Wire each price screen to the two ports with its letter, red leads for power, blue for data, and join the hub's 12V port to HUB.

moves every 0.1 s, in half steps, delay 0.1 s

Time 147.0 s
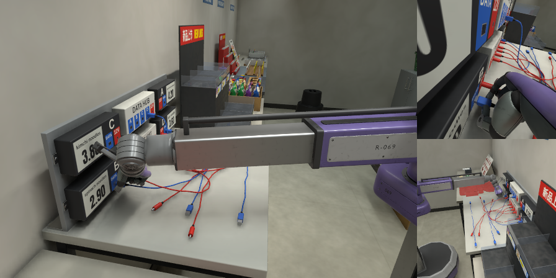C523 R441617427455589506524505597000t517535604i520560604m507532570r492528564l483531556e485571397

R493500501t504524484i504477480
R491500502t504524483r499501499l501500501
R488500502t505526482i506476480
R487500503m500500499r500500498
R484500502
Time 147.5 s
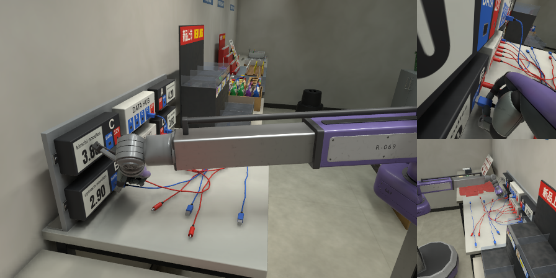C523 R440617427455589506524506597000t516536604i519559603m507532571r492529564l483531557e484571398

R482502504
hold
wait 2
R484502502
R481502502
hold
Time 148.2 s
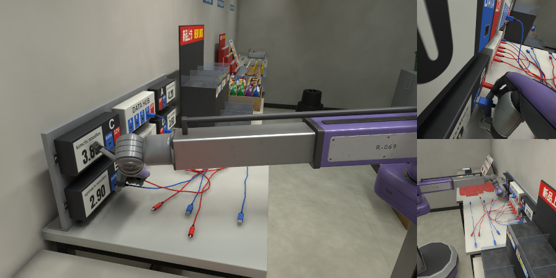C523 R440617427455589506524506597000t514536604i519560603m507532570r492529564l483530557e483572398

hold
hold
R496500501
R506498498t506520487i505480486
R509498498t501507496i501493496r500500499
Rt498500499i500501500r500501500l500500501
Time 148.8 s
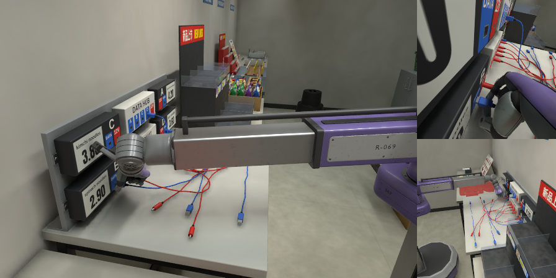C523 R440617427455589506524506597000t515536604i519559604m507532570r492529564l483530557e485571398

R507498499t498499499i500501500r499500500l499500500
Ri500501500r500500499l500500499
R507498499t499499499r500500499l501500500
R507496499t499497500i499502500l501500500
Rt499496500i499503500
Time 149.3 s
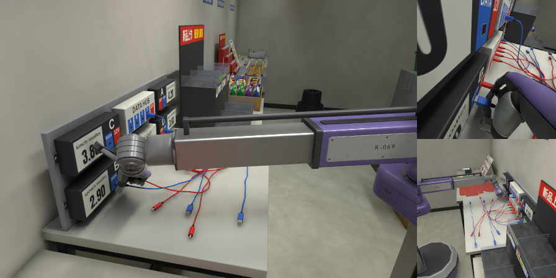C523 R441617427456589506524505597000t514534604i518562605m507532570r492529564l483530556e485571397

hold
Rt501499500i500501500m500500504r500500503l500500502
Rt503500500m500502509r499501505l500501508
Rt504500500r499500506l500500506
R507500499m500502507r499500503l500501509
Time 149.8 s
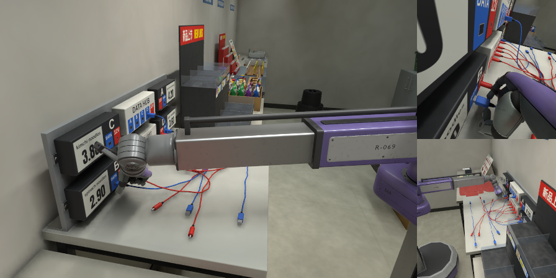C523 R442617427456589506524505597003t515531604i518565605m507533575r492530568l482531561e486571397

R516502498r500500506
R520502497t501503500i500497500m499502508r500502508l500502508
R514502499t501505500i501496499m499502507
R508500501i501496499
Ri500495499
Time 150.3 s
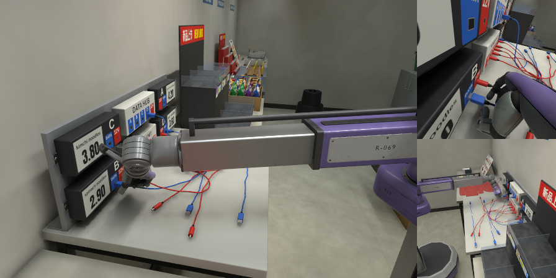C523 R444618426455589506524505597000t517534604i519562604m506535585r492531578l482532570e488572397

Ri500496499
Rt500501500i500496499
Rt500502500i501496499
Rt500503500i501496499
Rt500504500i501496499
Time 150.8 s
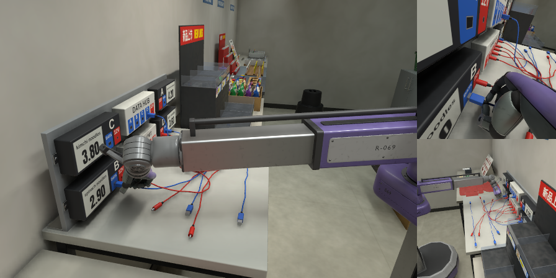C523 R445618426456589506524505597000t518537604i519557603m506536586r492531579l482532571e489572397

Rt500501500i500499500
R500498500t500504497i500496497m500500499r500499498l501500499
R496498501t501509494i501491494m500498496r500499496l501499496
R492498503t502514491i503487491l502499496
R490498503m500498496r500499496l502499496
R484500502i502488492m501498496r500499496l502500496
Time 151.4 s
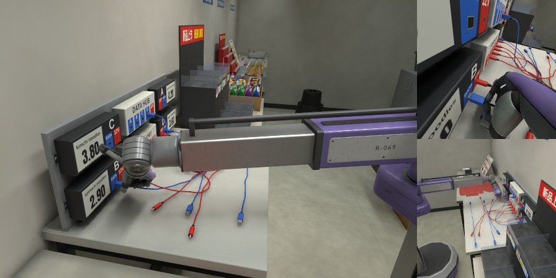C523 R444618427456589506524505597000t517539603i520554602m506534583r492531575l483531567e488572397

R480500503t503514491m501499496r500499496l501499496
R478502505m500499496r500499496l501499496
R478502505m500499496r500499496l501499496
R480502503m500499496r500499496
Rm500499496r500499496l500500498
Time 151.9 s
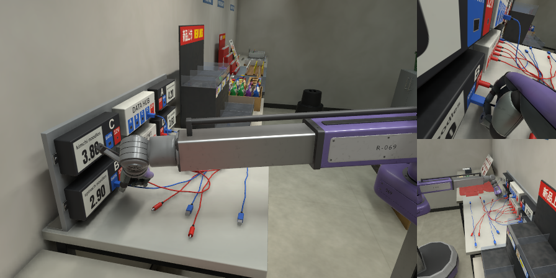C523 R443618427455589506524505597000t516540603i520554601m507533577r492529570l484530561e486572397

Rm500499496r500499496l500500498
hold
Rm500500497r500500496l500501499
R487502503
R497500500
R506500498t503511493i502490494r500500499
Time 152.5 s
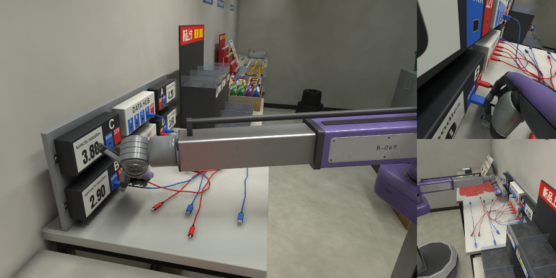C523 R443618427455589506524505597000t516540603i520554602m507532572r492528565l483531557e487572397

R510498497t502504497i500498499m500500505r499501504l500500505
R512498498t501494500i499508502m500503511r499501506l500501511
Rt500491502i498511503m500502509r499503511l499501509
R507496499t499489502i498512503
Rt500494502i499506502m499501503
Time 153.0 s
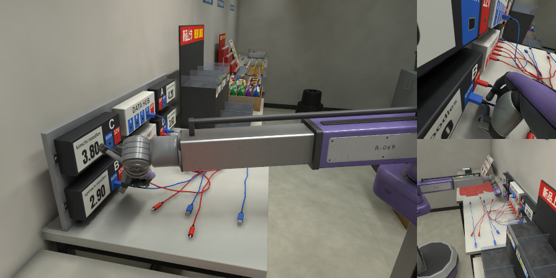C523 R444618426455589506524505597002t517532605i518564604m507534581r491531576l482531566e488572397

R506484501500496500500t500499499i500501500m499501503r500501502l500501504
R510462500500488500500t500500499i500501500
R522450498500478500500m500501503r500500501
R536454494500468500500i500501500m500501503
R545468490501464502500t500499500m500501503
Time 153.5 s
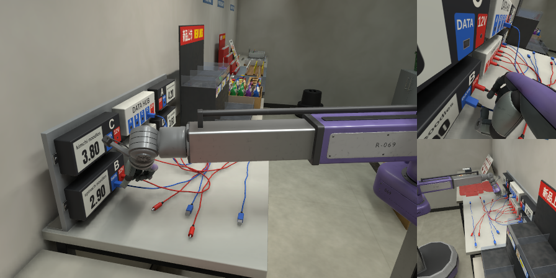C523 R448610425455590500510505599006t517530604i518567605m506535585r491532578l482532570e496565399

R547480486501462502500i500499500m500501502
R546488481501462502500
R547494478500462500500
R545498477500462500500
R545500477500460500500
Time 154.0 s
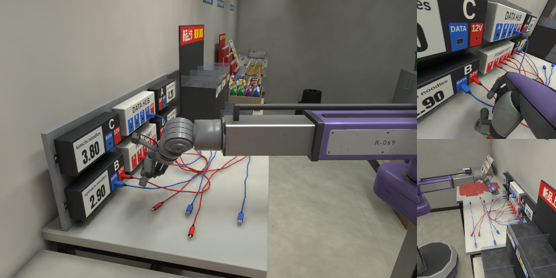C523 R460608420457589486477504597007t517529604i518566605m506536587r491532578l482532570e516563401

R546500474501460502500
R544500475500462503500
R546500474498462501500
R544500475500462500500
R544500475500462500500
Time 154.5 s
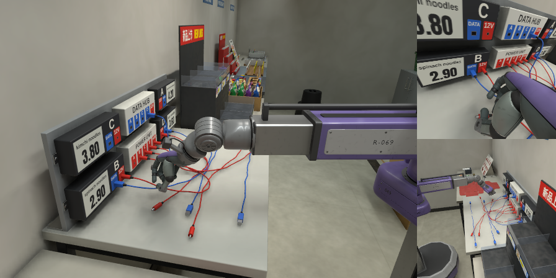C523 R470608413463589474449503586007t517529604i518566605m506536587r491532578l482532570e529564404

R544500475500460500500
R544500475498460501500
R544502475498462501500
R544504475500462500500
R543508476500462500500
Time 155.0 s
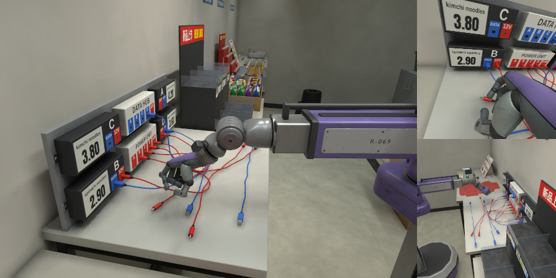C523 R482609405474589463421503561007t517529604i518566605m506536587r491532578l482532570e544564409

R541516478500460500500
R538522477500460500500
R537528479500460500500
R535532480498462501500
R532536482498464501500
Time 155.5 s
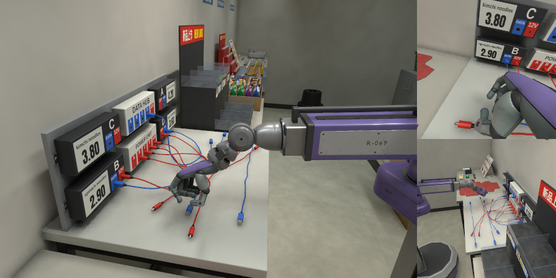C523 R491614400486589457406502534007t517529604i518566605m506536587r491532578l482532570e550568413

R524532486500470500500
R517522492500480500500
R508510497500490500500
R504502499
hold
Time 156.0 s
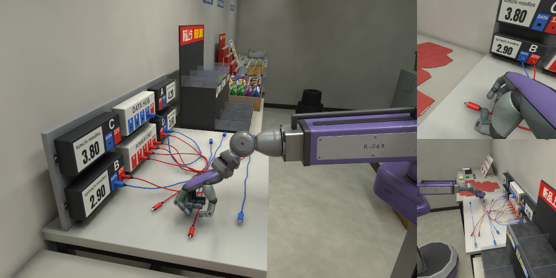C523 R496620397494589455401502516007t517529604i518566605m506536587r491532578l482532570e552574416

hold
R499506496499492498500
R498514488499484498500
R495522484500476500500
R495524481500474500500
R496530482500480500500
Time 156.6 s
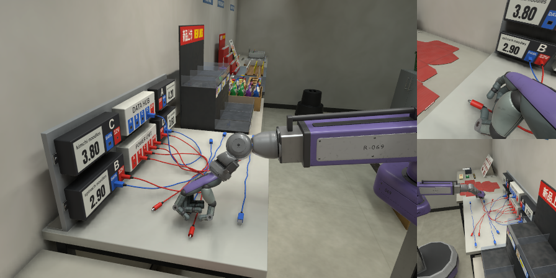C523 R496623394500589454400502504007t517529604i518566605m506536587r491532578l482532570e547577417

R499532486500488500500
R501522492
hold
Rl500500501
Rt500502500i500499500
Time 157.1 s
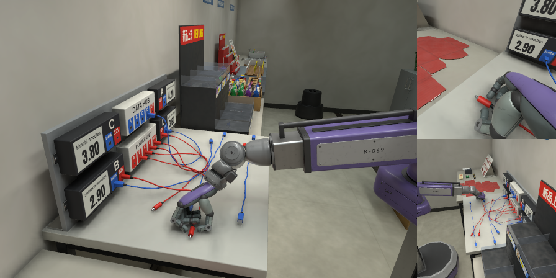C523 R495628392504589455400502496007t517529604i518566605m506536587r491532578l482532570e546580416

Rt500505500i500496500
hold
Rt500504500i500496500
R501502502i501496500
Ri501496500
Rt500502500i501496499
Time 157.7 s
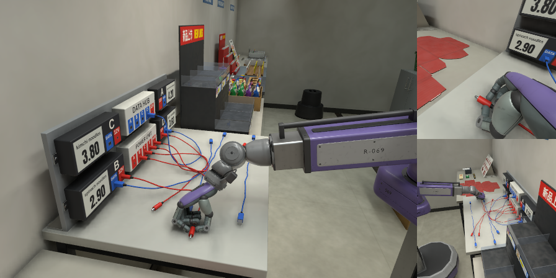C523 R495628392504589455400502496000t518534604i519560604m506536587r491532578l482532570e545580416

Rt500499499i500499499
Rt500502498i500497498m500499497r500499497l501500498
Rt500504497i500495497m500498496r500499496l501499496
Ri501495497m500498496r500499496l502499496
Rt500505498i501495497m500498496r500499496l502499496
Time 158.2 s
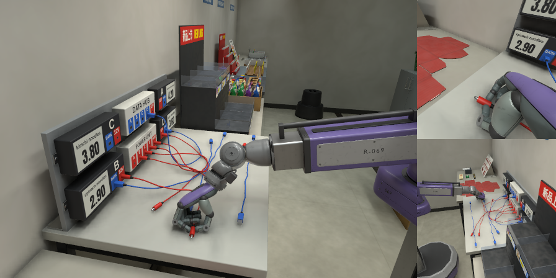C523 R495629392504589455400502496000t518536603i519559603m506534584r492531576l483531567e546581416

Ri501494497m500498496r500499496l501500496
Rt500503499i501496498m500498496r500499496l501499496
R500500500i501495498m500499496r500499496l501499496
Rt500504498m500499496r500499496l501500496
Ri501494497m500499496r500499496
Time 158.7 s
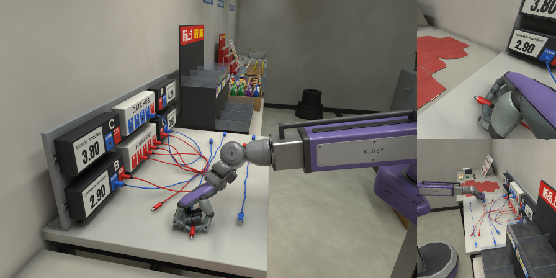C523 R495629392504589455400502497000t518536603i519559604m507532578r492529571l484530560e545581416

Ri501493497m500499496r500499496
Rm500499496r500499496l500500498
Rr500500496
R501484502500504500500m500500497r500500496
R500456503500510500500
R494430512500518500500i501494497m500501498r500500497
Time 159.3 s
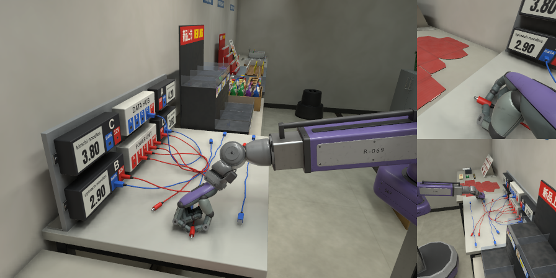C523 R495627392503589454400502498000t518536604i519559604m507531572r492528566l484530557e546578416

R487422523500528500500t500501499i501496498
R479428535500534500500i501497498m500501502r500501499l500501503
R475438543500538500500i501496497m500501503r500501500
R472446548501542502500t500502499i501495497
R470450549501542502500t500503498m500501500r499501498l500500501
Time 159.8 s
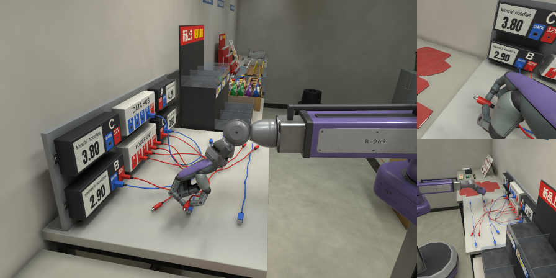C523 R491611398493589455402503521000t518536604i519559604m507532572r492529566l483531558e547566416

R469458550501542502500i501494497m500500498l501500500
R469468555501542502500t501504497i501493496m500500497r500500497l501500499
R469478558503542500500t501505497
R466486560503542500500
R466496563502542499500
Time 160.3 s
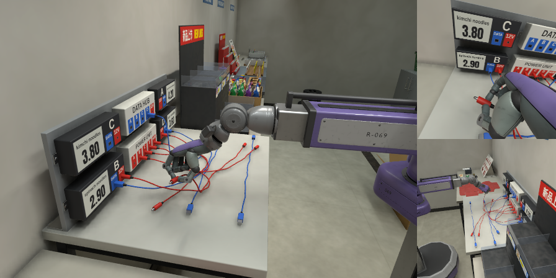C523 R481601413475589462419502558000t518536604i519559604m507533571r492529565l483531557e543558416

R467504565502542499500
R465508566503542500500
R464510567503542500500
R464510567503542500500
R464510567502542499500
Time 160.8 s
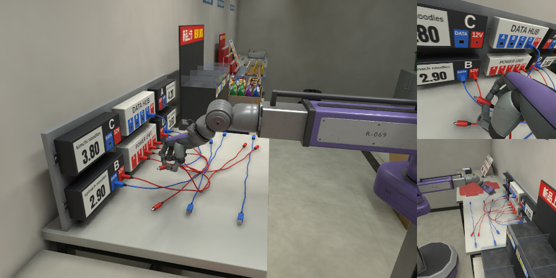C523 R472602430464590474445502583000t518536604i519559604m507533570r492529565l483531557e532559419

R465512566502542499500
R464514564502542499500
R463518563503542500500
R460526559503542500500
R461536554502542499500
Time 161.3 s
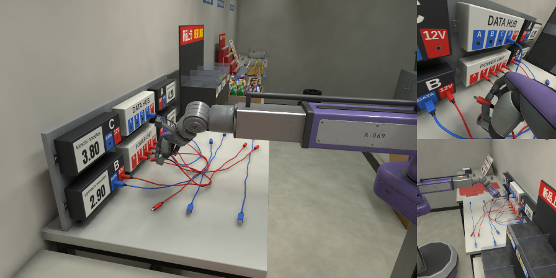C523 R462606447458590489478501598000t518536604i519559604m507533570r492529565l483531557e516563423

R459542551502542499500
R461544541502538499500
R466544535502534499500
R478530520501522502500
R490514510501510502500t500502498i501495497
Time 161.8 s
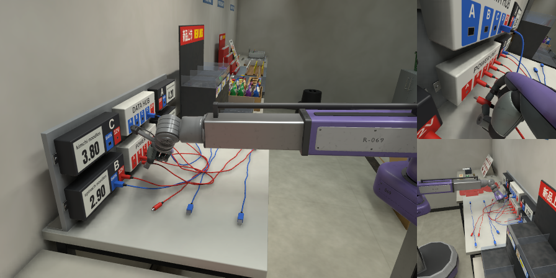C523 R452617458457590504511501599000t518536604i519559604m507533570r492529565l483531557e498572425

Rt499500499i500497498m500500501l500500502
R503498500m500500503r499500501l500500503
Rm500500504r499500502l500500504
Rt500501499m500500504l501500504
hold
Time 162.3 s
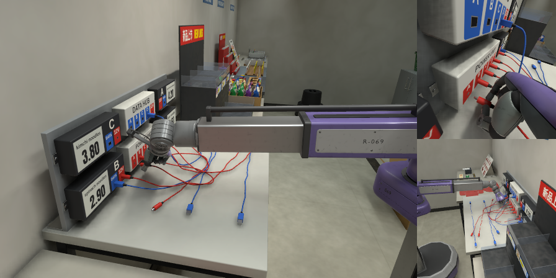C523 R452618459457590506513500599000t518535604i519559604m507533573r492529567l483531559e498572425

R496496501t501504498i501495497
R485494504t500505497i501493496m500500499r500500497l501500500
R481492505t500506497m500500497r500500496l501500498
R485494504
R491496502m500500497r500500496l500500498
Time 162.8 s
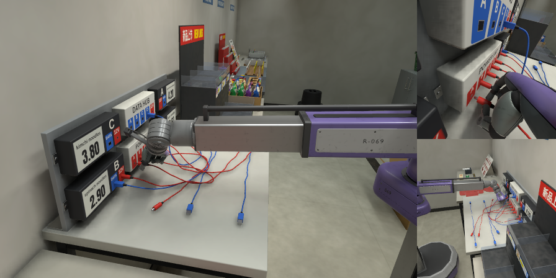C523 R449617460457590506513500599000t518536604i519558604m507533573r492529566l483531559e495572426

R496498501m500500498
R496498501
R496500501500498500500
R496500501t502507496i502492495m500500499l501500500
Rt502508496i502490495
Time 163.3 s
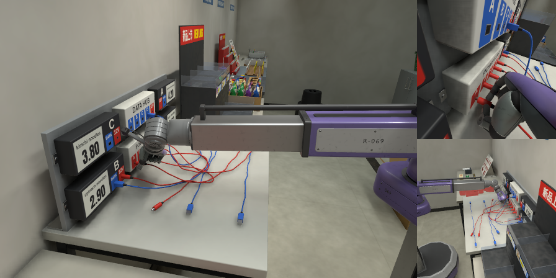C523 R447617460457590505513500599000t517536604i519558603m507533571r492529564l482531557e494572426

Rt502510495i502489494
Rt502511494i502488493
Rt502513493i503487492
Rt503516489i504485489l501500501
R496500501t504524482i505479482m500500501
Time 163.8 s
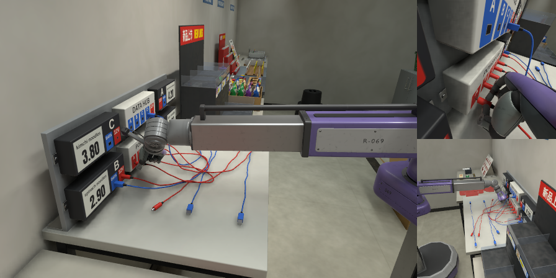C523 R447617460457590505512500599000t518536604i519557603m507533570r492529564l483531556e494572426

R491500502t504525480i506478480
R490500503t505526479m501500500
R488500502i506478481m500500499
R487500500t505526479
R486500501
